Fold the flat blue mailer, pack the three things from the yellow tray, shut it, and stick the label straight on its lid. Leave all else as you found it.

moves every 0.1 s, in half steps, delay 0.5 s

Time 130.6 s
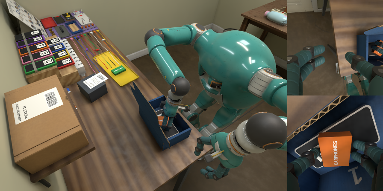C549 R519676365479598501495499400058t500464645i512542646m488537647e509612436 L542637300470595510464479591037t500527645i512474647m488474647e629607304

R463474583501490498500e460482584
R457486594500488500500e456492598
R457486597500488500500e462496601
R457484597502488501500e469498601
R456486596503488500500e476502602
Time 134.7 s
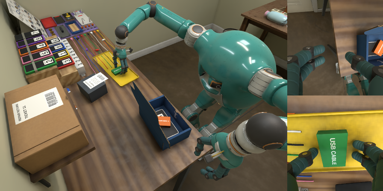C549 R457679463484598487562500422060t500461645i512539646m488538647e509618533 L542637300470595510464479591037t500527645i512474647m488474647e629607304

Rt500505500m500495500
Rt500499500i500495500m500500499
Rt500501500i500499500m500498500
Rt500505499i500496500m500496499
Rt500509498i500494499m500493499
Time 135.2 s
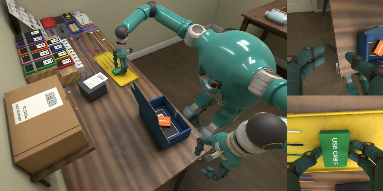C549 R457679463484598487562500422049t500468645i512537646m488531647e509618533 L542637300470595510464479591037t500527645i512474647m488474647e629607304

Rt500510497i500493499m500492498
Rt500509498i500493499m500491498
Ri500495500m500490498
hold
hold
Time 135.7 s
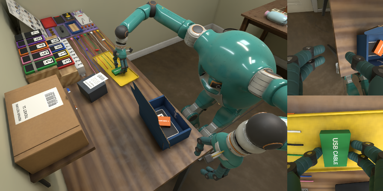C549 R457679463484598487562499422047t500469646i512536646m488531647e509618533 L542637300470595510464479591037t500527645i512474647m488474647e629607304

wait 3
R499474502
R501448498
R514436483
R531444466
R551454444500500500500e489482478
R566460425
